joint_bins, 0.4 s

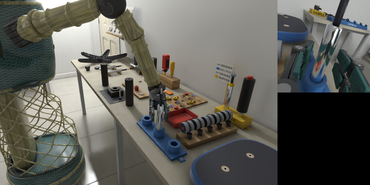R joints 114 40 7 94 75 97 159, 597 -725 111, -38 -91 -17, -92 38 1, 50. Torso joints 602. Base. Camera 225 -1370 561, 35 84 -42, 92 -39 0

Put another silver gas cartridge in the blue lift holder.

134 118 141 139 136 133 130 104 128 128 128 128
